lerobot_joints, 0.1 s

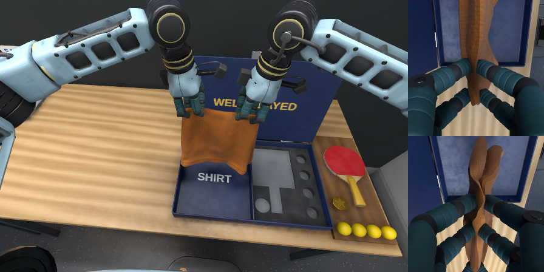R joints 85 33 -77 99 -89 91 65, 471 -64 1158, 1 18 -98, -100 -1 -1, 2, tips 20 -6 130, 19 12 131, -19 9 132, -19 -8 132. L joints 86 33 -77 99 92 -92 65, 470 66 1158, 0 -17 -99, -100 0 0, 0, tips 18 6 131, 19 -10 132, -19 -10 131, -19 9 130. Torso joints 845. Base. Head 6 54. Camera 127 7 1535, 58 6 -81, 10 -100 0
{"right_j1.pos": 85.4, "right_j2.pos": 33.0, "right_j3.pos": -77.1, "right_j4.pos": 99.1, "right_j5.pos": -88.6, "right_j6.pos": 91.4, "right_j7.pos": 65.4, "right_grip.pos": 1, "right_thumb_x.pos": 19.7, "right_thumb_y.pos": -5.5, "right_thumb_z.pos": 130.1, "right_index_x.pos": 18.6, "right_index_y.pos": 12.3, "right_index_z.pos": 130.9, "right_middle_x.pos": -18.6, "right_middle_y.pos": 8.7, "right_middle_z.pos": 131.9, "right_ring_x.pos": -18.6, "right_ring_y.pos": -7.5, "right_ring_z.pos": 132.3, "left_j1.pos": 85.5, "left_j2.pos": 33.3, "left_j3.pos": -77.3, "left_j4.pos": 99.1, "left_j5.pos": 91.7, "left_j6.pos": -91.6, "left_j7.pos": 65.5, "left_grip.pos": 0, "left_thumb_x.pos": 17.8, "left_thumb_y.pos": 5.7, "left_thumb_z.pos": 131.0, "left_index_x.pos": 18.6, "left_index_y.pos": -10.3, "left_index_z.pos": 132.1, "left_middle_x.pos": -18.6, "left_middle_y.pos": -10.4, "left_middle_z.pos": 131.0, "left_ring_x.pos": -18.6, "left_ring_y.pos": 9.0, "left_ring_z.pos": 130.1, "t1.pos": 845.5, "forward.pos": 0.0, "left.pos": 0.0, "turn_left.pos": 0.0, "pan.pos": 5.7, "tilt.pos": 54.4}

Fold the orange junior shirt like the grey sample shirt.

{"right_j1.pos": 85.5, "right_j2.pos": 31.4, "right_j3.pos": -77.5, "right_j4.pos": 94.1, "right_j5.pos": -90.0, "right_j6.pos": 90.5, "right_j7.pos": 61.3, "right_grip.pos": 0, "right_thumb_x.pos": 18.5, "right_thumb_y.pos": 22.0, "right_thumb_z.pos": 111.2, "right_index_x.pos": 18.6, "right_index_y.pos": -28.6, "right_index_z.pos": 100.0, "right_middle_x.pos": -18.6, "right_middle_y.pos": -33.5, "right_middle_z.pos": 97.3, "right_ring_x.pos": -18.6, "right_ring_y.pos": 34.1, "right_ring_z.pos": 96.5, "left_j1.pos": 85.7, "left_j2.pos": 31.2, "left_j3.pos": -77.7, "left_j4.pos": 94.1, "left_j5.pos": 89.9, "left_j6.pos": -90.8, "left_j7.pos": 62.8, "left_grip.pos": 0, "left_thumb_x.pos": 18.3, "left_thumb_y.pos": -23.1, "left_thumb_z.pos": 111.2, "left_index_x.pos": 18.6, "left_index_y.pos": 33.4, "left_index_z.pos": 97.3, "left_middle_x.pos": -18.6, "left_middle_y.pos": 29.6, "left_middle_z.pos": 100.0, "left_ring_x.pos": -18.6, "left_ring_y.pos": -28.5, "left_ring_z.pos": 101.3, "t1.pos": 845.5, "forward.pos": 0.0, "left.pos": -0.2, "turn_left.pos": 0.0, "pan.pos": 5.7, "tilt.pos": 54.3}
